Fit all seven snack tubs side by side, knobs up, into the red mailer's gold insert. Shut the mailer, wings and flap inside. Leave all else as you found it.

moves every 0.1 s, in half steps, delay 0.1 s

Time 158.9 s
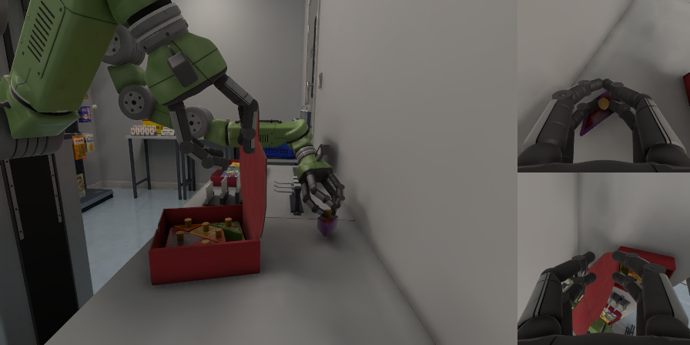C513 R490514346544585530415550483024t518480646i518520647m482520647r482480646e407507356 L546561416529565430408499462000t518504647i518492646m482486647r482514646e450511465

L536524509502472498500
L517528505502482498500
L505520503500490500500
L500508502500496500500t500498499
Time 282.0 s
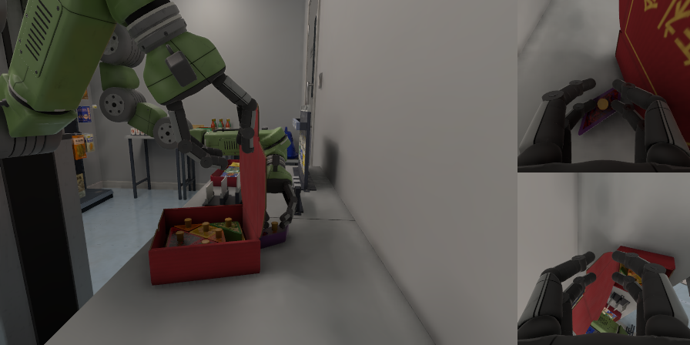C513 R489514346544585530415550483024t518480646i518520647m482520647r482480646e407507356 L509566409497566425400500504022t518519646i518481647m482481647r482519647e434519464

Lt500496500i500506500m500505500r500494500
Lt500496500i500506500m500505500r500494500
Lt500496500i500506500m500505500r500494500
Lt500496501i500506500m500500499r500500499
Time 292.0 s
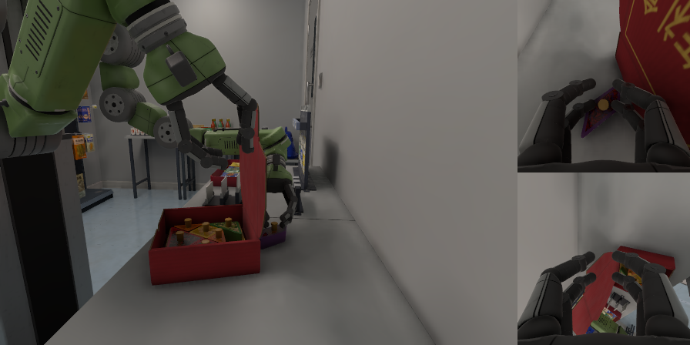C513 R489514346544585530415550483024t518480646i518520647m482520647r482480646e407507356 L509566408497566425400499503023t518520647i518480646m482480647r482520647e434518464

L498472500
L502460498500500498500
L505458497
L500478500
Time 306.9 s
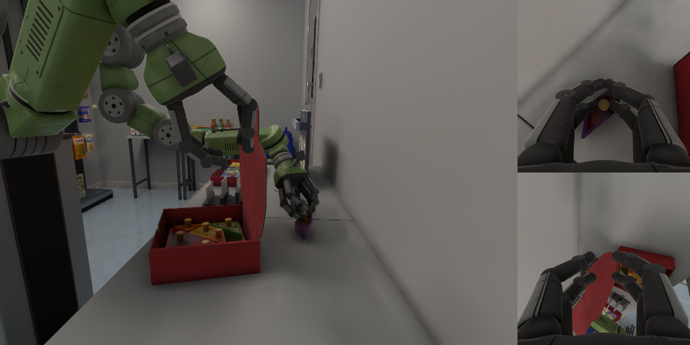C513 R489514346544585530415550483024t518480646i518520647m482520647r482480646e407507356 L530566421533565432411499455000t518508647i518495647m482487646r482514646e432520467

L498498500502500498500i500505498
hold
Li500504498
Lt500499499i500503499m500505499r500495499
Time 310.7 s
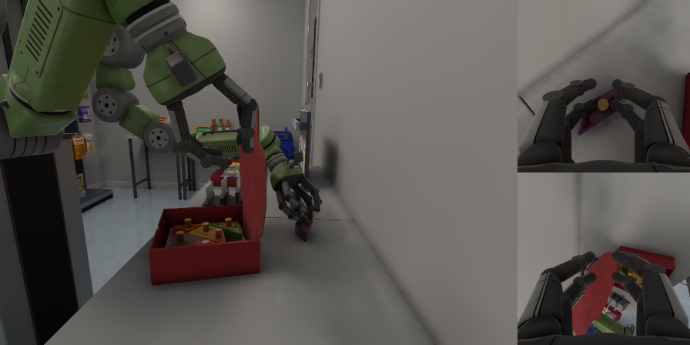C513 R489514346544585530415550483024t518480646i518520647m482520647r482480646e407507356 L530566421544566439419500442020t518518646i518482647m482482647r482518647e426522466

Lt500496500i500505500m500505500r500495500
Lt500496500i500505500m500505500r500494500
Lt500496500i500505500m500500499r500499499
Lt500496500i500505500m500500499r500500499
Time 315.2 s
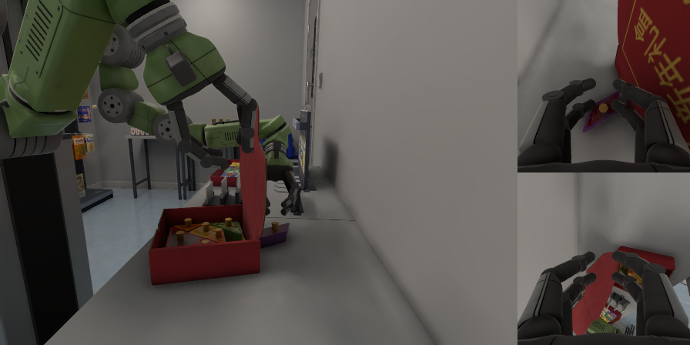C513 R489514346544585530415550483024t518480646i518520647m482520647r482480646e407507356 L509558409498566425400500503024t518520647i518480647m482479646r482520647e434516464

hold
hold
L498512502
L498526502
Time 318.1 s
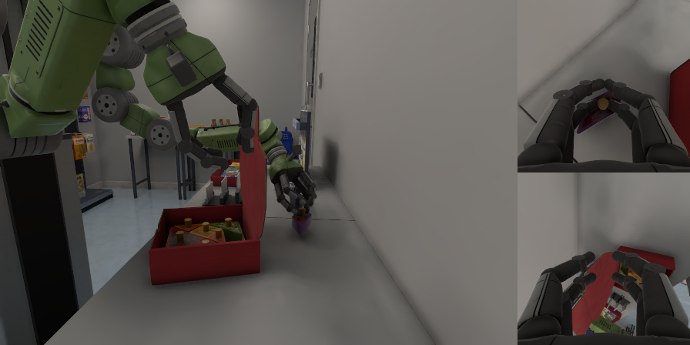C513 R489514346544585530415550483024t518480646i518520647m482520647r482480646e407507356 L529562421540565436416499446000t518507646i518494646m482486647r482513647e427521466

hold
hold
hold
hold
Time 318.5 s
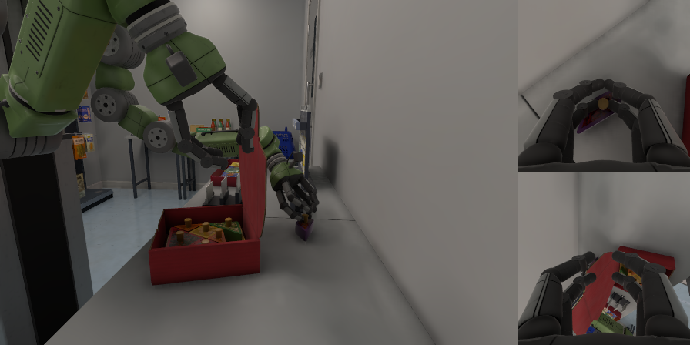C513 R489514346544585530415550483024t518480646i518520647m482520647r482480646e407507356 L530566421545565439420500441000t518507646i518494646m482486647r482513647e425522466

hold
hold
hold
L498498500
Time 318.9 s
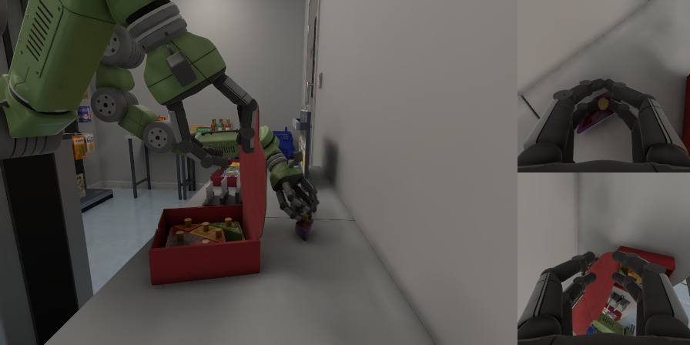C513 R489514346544585530415550483024t518480646i518520647m482520647r482480646e407507356 L530566421545565439420500441000t518507646i518494646m482486647r482513647e425522466

Lt500499500i500501499m500505498r500495498
Lt500505500i500495500m500501499r500499499
Lt500511501i500489501m500496500r500505500
Lt500512501i500487501m500495500r500506500
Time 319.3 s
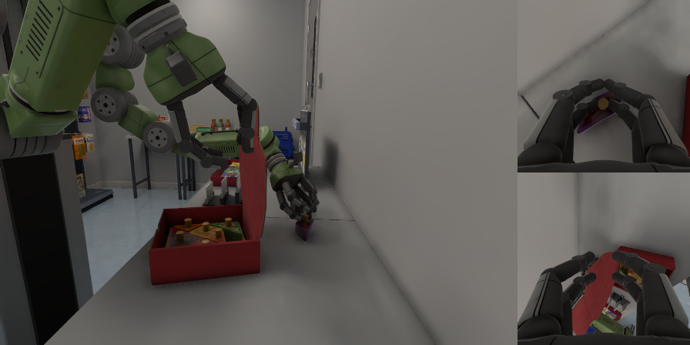C513 R489514346544585530415550483024t518480646i518520647m482520647r482480646e407507356 L530566421545565439420500441000t518508646i518493646m482485647r482514647e425522466

Lm500495500r500506500
hold
Lm500499500r500501500
hold
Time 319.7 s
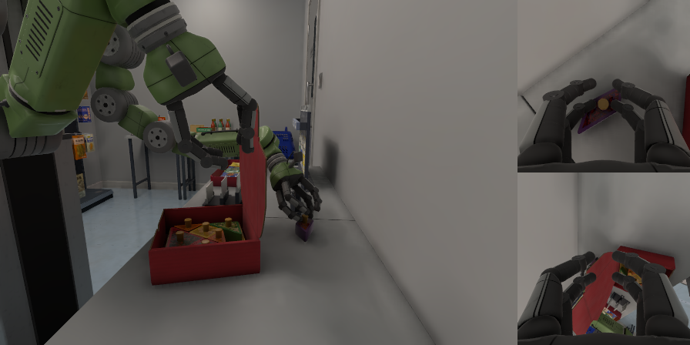C513 R489514346544585530415550483024t518480646i518520647m482520647r482480646e407507356 L530566421545565439420500441023t518520647i518480647m482480647r482520647e425522466

L498492500
L498476500
L495464507
L489458516
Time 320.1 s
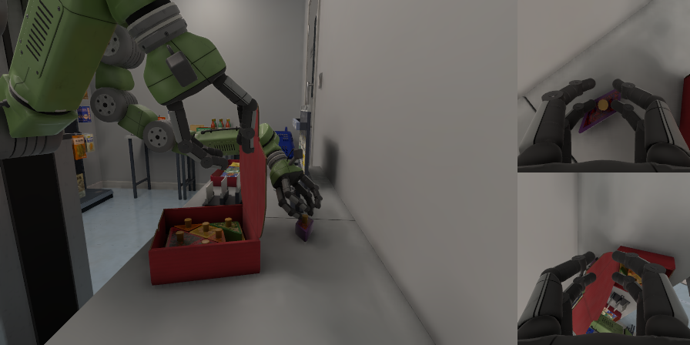C513 R489514346544585530415550483024t518480646i518520647m482520647r482480646e407507356 L530563421545565439420500441024t518520647i518480647m482480647r482520647e425522466

L491462514
L500472498500502500500
L505492487
L505512487502502502500
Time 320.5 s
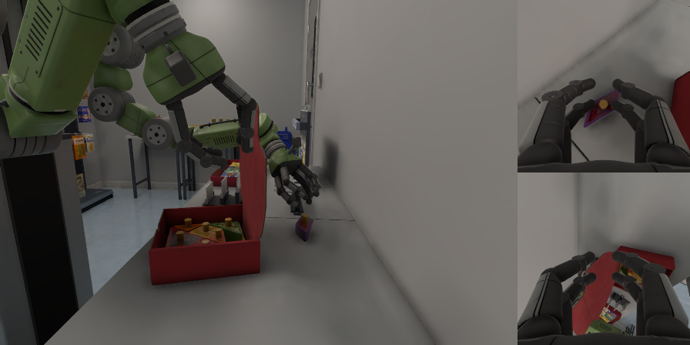C513 R489514346544585530415550483024t518480646i518520647m482520647r482480646e407507356 L530557423545565439419500441024t518520647i518480647m482480647r482520647e424520466

L503516493
L500510500
hold
hold
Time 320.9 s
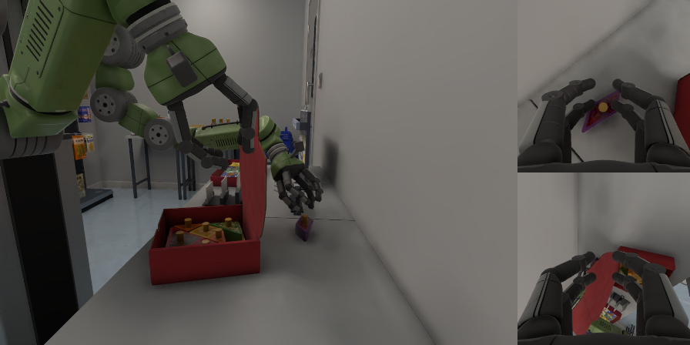C513 R490514346544585530415550483024t518480646i518520647m482520647r482480646e407507356 L531559421544566439419500442024t518520647i518480647m482480647r482520647e426520466

hold
L498512498
L498528498
L498534500
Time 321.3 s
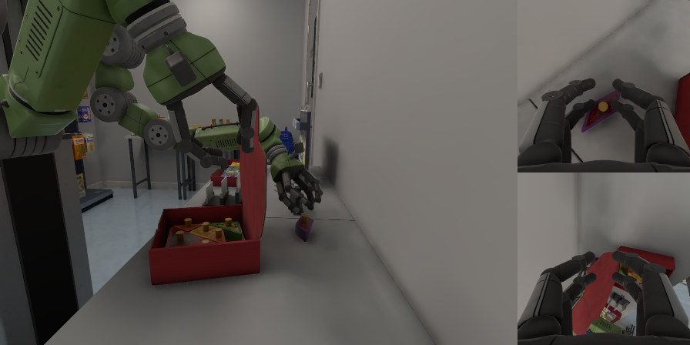C513 R489514346544585530415550483024t518480646i518520647m482520647r482480646e407507356 L530561421544566439419500442024t518520647i518480647m482480647r482520647e426520466

L498528500
L498516500
hold
hold
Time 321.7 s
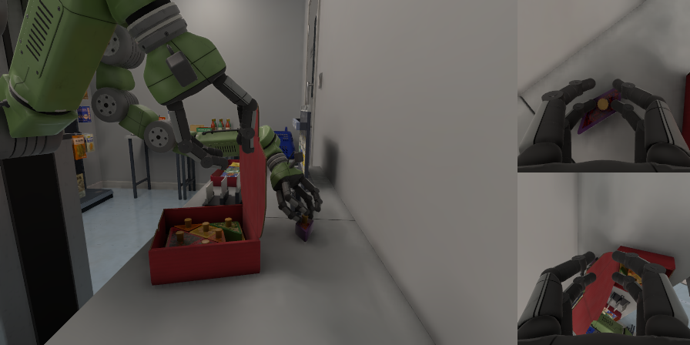C513 R489514346544585530415550483024t518480646i518520647m482520647r482480646e407507356 L530566421544566439419500442024t518520647i518480647m482480647r482520647e426522466

hold
Lt500494500i500505500m500505500r500495500
hold
Lt500494500i500505500m500505500r500494500
Lt500494500i500505500m500505500r500494500
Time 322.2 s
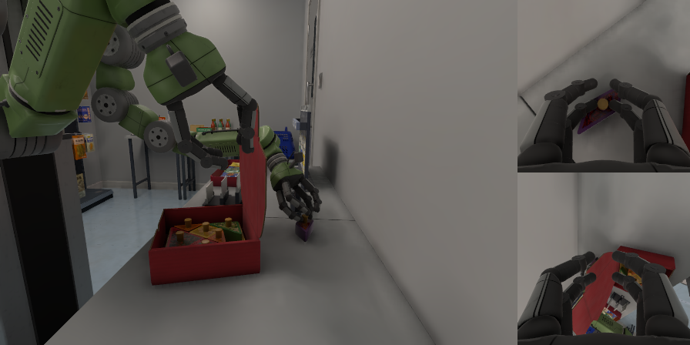C513 R489514346544585530415550483024t518480646i518520647m482520647r482480646e407507356 L530566421544566439419500441015t518515647i518484647m482484647r482516647e426522466

Lt500494500i500505500m500505500r500494500
Lt500494500i500505500m500501500r500499500
Lt500494500i500506500m500500499r500500499
Li500506500
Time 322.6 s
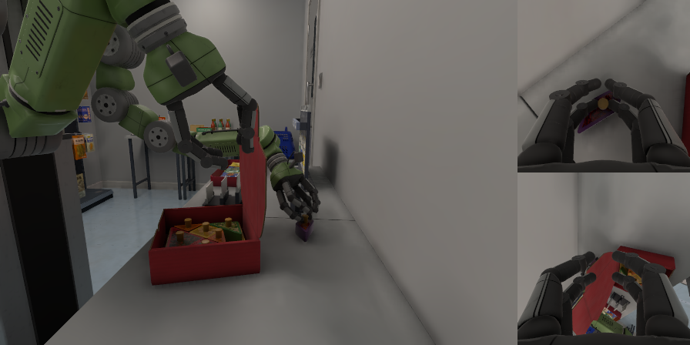C513 R489514346544585530415550483024t518480646i518520647m482520647r482480646e407507356 L530566421544566439419500441003t518508647i518489647m482484648r482514648e426522466

L498492500500504500500i500506500
L496478499500508500500t500498498i500503498m500505498r500495498
L487468495500518500500t500494497i500507496m500510497r500489497
L470468484500528500500t500496498i500504497m500507498r500493498
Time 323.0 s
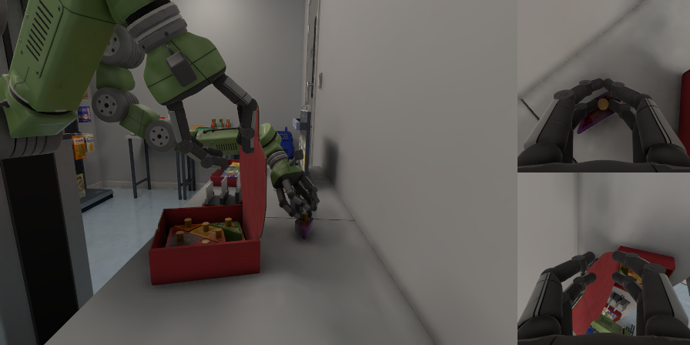C513 R489514346544585530415550483024t518480646i518520647m482520647r482480646e407507356 L530564421542566437417500445000t518506647i518492647m482485647r482514647e426521466

L459474478500536500500
L456484474500540500500r500494498
L456490474500540500500
L458496474498540500500
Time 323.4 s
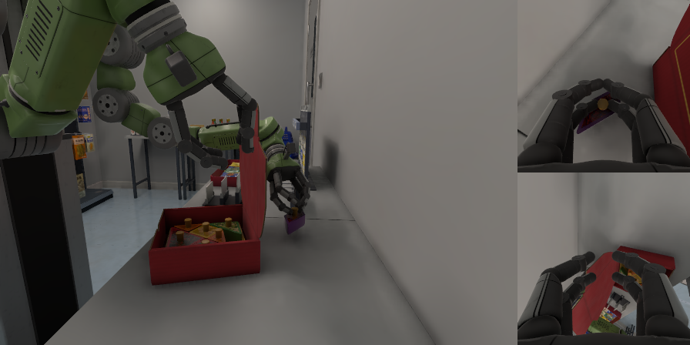C513 R489514346544585530415550483024t518480646i518520647m482520647r482480646e407507356 L521560416525566429405501468000t518505646i518492646m482485647r482513647e428519466

L456504474498540500500
L454512475500540500500
L457522478500532500500
L471530485500520500500i500504498
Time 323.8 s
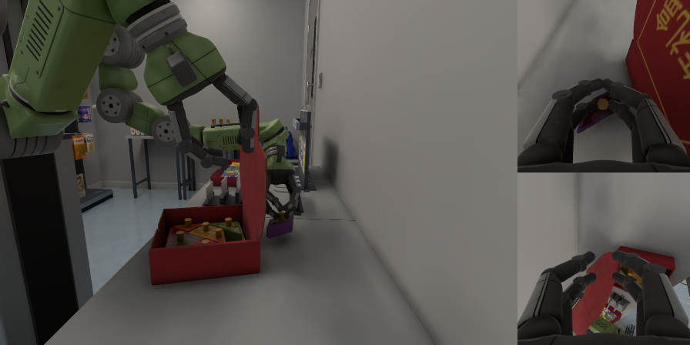C513 R489514346544585530415550483024t518480646i518520647m482520647r482480646e407507356 L512562410504566425400501495000t518505646i518492646m482485647r482513647e432517465

L484528493500510502500
L493514497
L498502500
hold
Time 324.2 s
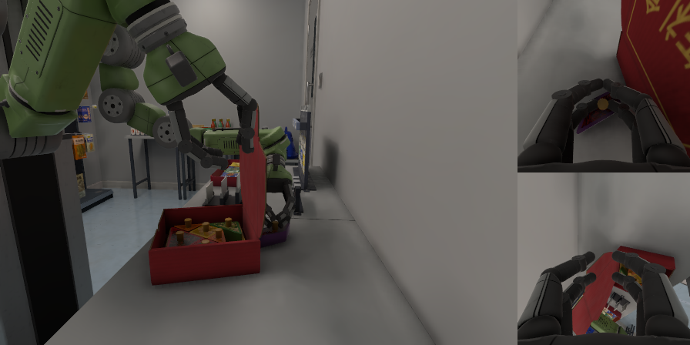C513 R489514346544585530415550483024t518480646i518520647m482520647r482480646e407507356 L509566408498566425400500502000t518505646i518492646m482485647r482513647e433518464

Lt500498498
hold
Lt500498499
Li500503499
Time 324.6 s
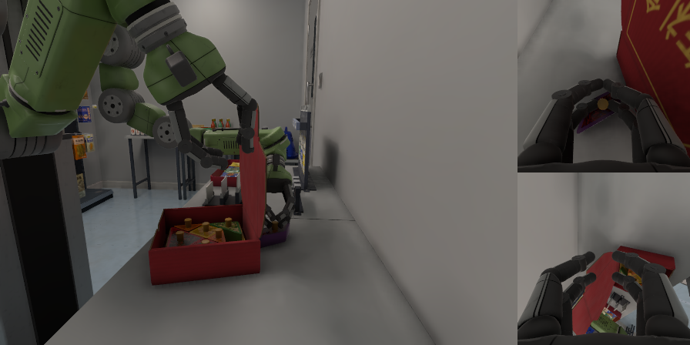C513 R489514346544585530415550483024t518480646i518520647m482520647r482480646e407507356 L509566409499566425400500502000t518505646i518492646m482485647r482513647e433518464

hold
hold
Lt500499499i500502499m500505498r500495498
Lt500506500i500496500m500501499r500500499
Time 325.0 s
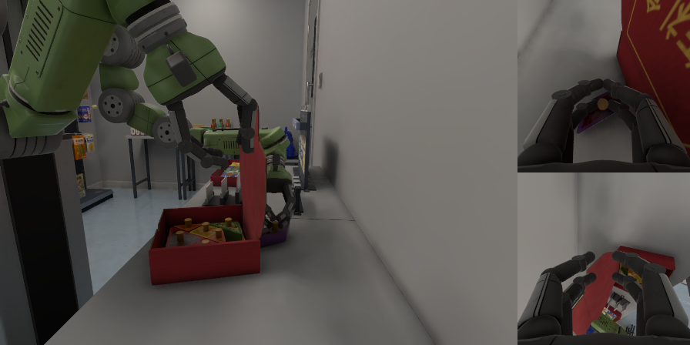C513 R489514346544585530415550483024t518480646i518520647m482520647r482480646e407507356 L509566409499566425400500502000t518505646i518492646m482485647r482513647e433518464

Lt500513501i500489501m500497500r500505500
Lt500514501i500488501m500495500r500506500
Lt500510500m500495500r500506500
Lt500504500i500496500m500497500
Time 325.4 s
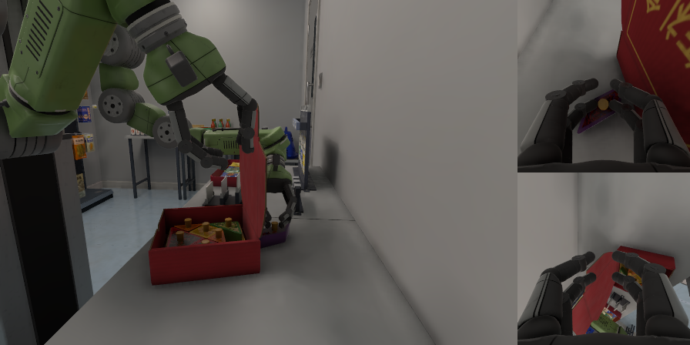C513 R489514346544585530415550483024t518480646i518520647m482520647r482480646e407507356 L509566409499566425400500502020t518518647i518482647m482482647r482518647e433518464

Lr500502500
hold
L498490500
L498474500
L500460498498500498500
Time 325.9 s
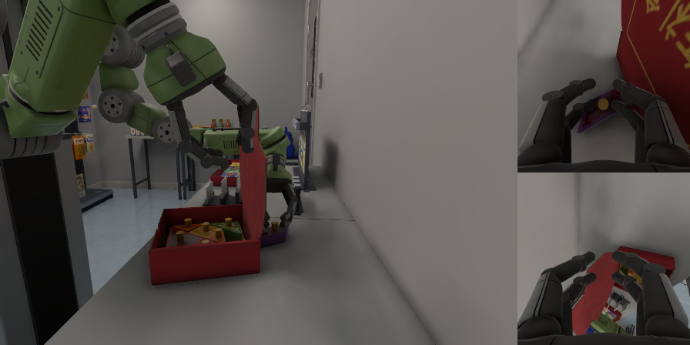C513 R489514346544585530415550483024t518480646i518520647m482520647r482480646e407507356 L509566409499566425400500502024t518520647i518480647m482480647r482520647e433518464

L501454496492502500500e504496501
L500468498494502499500
L499494504502502500500
L497508507506502499500
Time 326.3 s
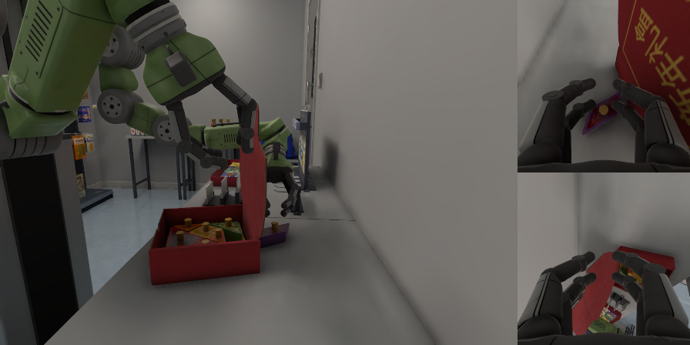C513 R489514346544585530415550483024t518480646i518520647m482520647r482480646e407507356 L509558408499564423400500502024t518520647i518480647m482480647r482520647e433517464

hold
hold
hold
L498514498e504492499
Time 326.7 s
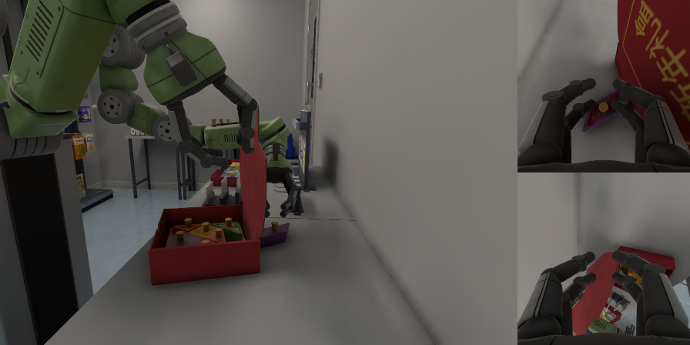C513 R489514346544585530415550483024t518480646i518520647m482520647r482480646e407507356 L509559409498566425400501503024t518520647i518480647m482480647r482520647e433517464

L498528498e504498499
L498534500
L498530500
L498516500
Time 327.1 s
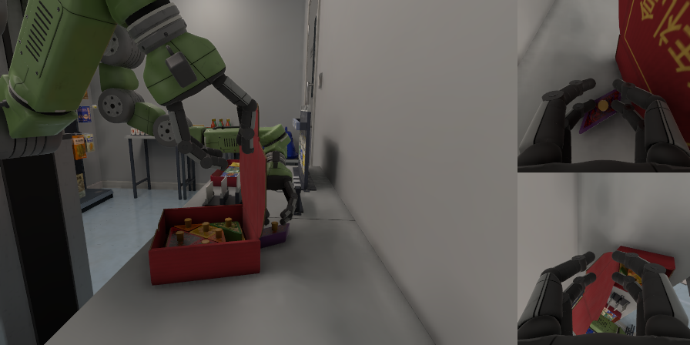C513 R489514346544585530415550483024t518480646i518520647m482520647r482480646e407507356 L509565409498566425400501503024t518520647i518480647m482480647r482520647e434517464

L498506500
hold
hold
Lt500494500i500506500m500505500r500495500
hold
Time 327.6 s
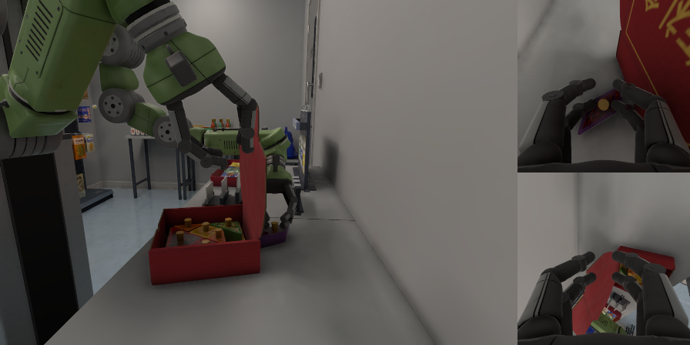C513 R489514346544585530415550483024t518480646i518520647m482520647r482480646e407507356 L509567408498566425400501503024t518520647i518480647m482480647r482520647e434518464

Lt500494500m500505500r500495500
Lt500494500i500506500m500505500r500495500
Lt500494500i500506500m500505500r500495500
Lt500494500i500506500m500501500r500499500
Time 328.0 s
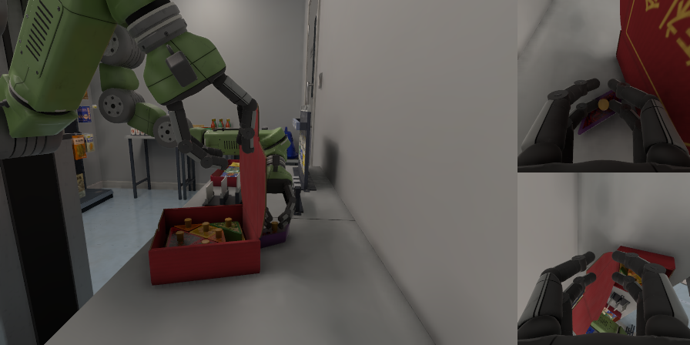C513 R489514346544585530415550483024t518480646i518520647m482520647r482480646e407507356 L509567408498566425400501503009t518512647i518487647m482485647r482515647e434518464

Lt500494500i500506500
Li500506499m500500499
L500490502500496500500t500497498i500505497m500507497r500492497
L505474505500490500500t500496497i500507496m500511496r500488496
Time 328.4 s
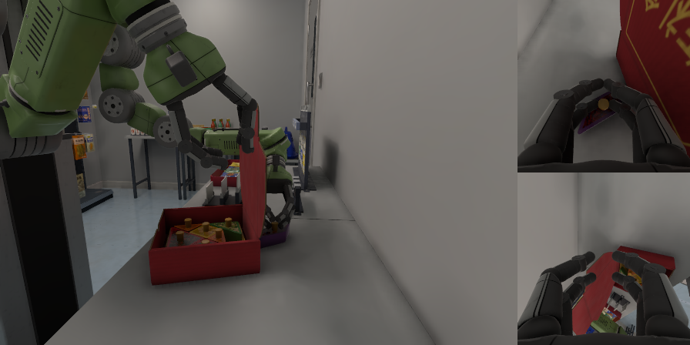C513 R489514346544585530415550483024t518480646i518520647m482520647r482480646e407507356 L509566408498566425400501503000t518506647i518493647m482485647r482515647e434518464

L519466515500478500500t500498498i500504498m500507498r500492498
L540470527500464500500
L554478534500452500500r500494498
L558486537500446500500i500503498m500507498
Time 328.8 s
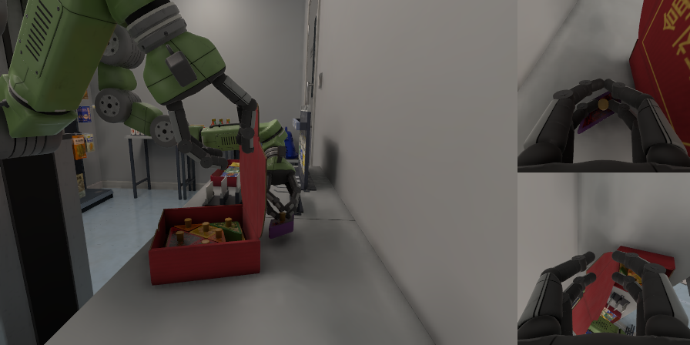C513 R489514346544585530415550483024t518480646i518520647m482520647r482480646e407507356 L516561412513566426401500483000t518506646i518493646m482486647r482514647e431517465

L558500537500446500500
L554512534500448498500
L542524526500456498500
L521532514500470498500
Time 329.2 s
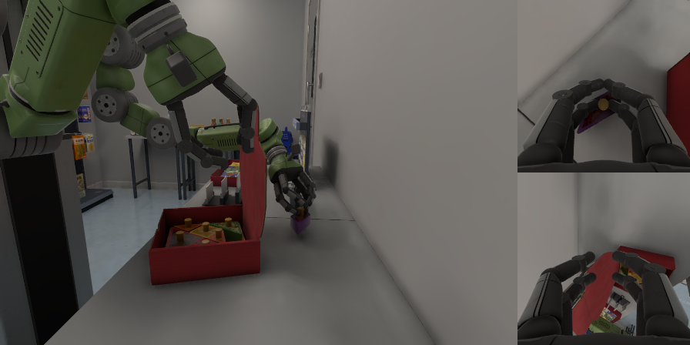C513 R489514346544585530415550483024t518480646i518520647m482520647r482480646e407507356 L527561419536566434412500452000t518506646i518493646m482486647r482514647e427519466

L507528507500484500500
hold
hold
hold
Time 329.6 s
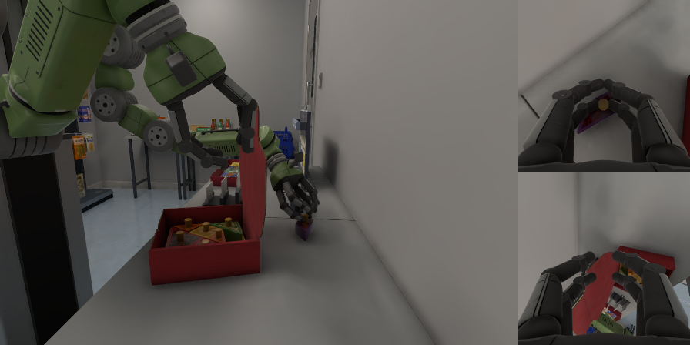C513 R489514346544585530415550483024t518480646i518520647m482520647r482480646e407507356 L531566421545566440420500440000t518506646i518493646m482486647r482514647e425521466

hold
hold
hold
Li500503499
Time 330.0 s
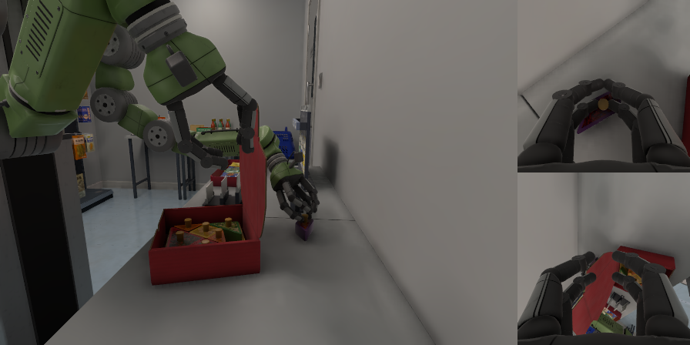C513 R489514346544585530415550483024t518480646i518520647m482520647r482480646e407507356 L531566421545566440420500440000t518506646i518493646m482486647r482514647e425521466

Lt500502500i500499500m500504499r500497499
Lt500509500i500492500m500498499r500502499
Lt500513501i500488501m500494500r500506500
Li500488501r500506500
Lt500506500m500495500r500506500
